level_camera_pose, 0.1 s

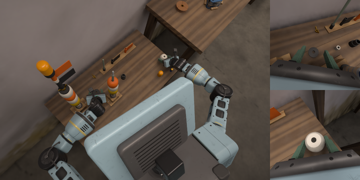R 361 1067 619, -32 71 62, 89 0 46, 61. L -123 1033 319, -14 72 68, 98 1 19, 62. Base. Camera 1698, 12 94 31, 99 -13 0
R590767405468571562589500546061 L469758330486572568598501519062 B500500500

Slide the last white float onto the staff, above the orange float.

R590767405468571562589500546054
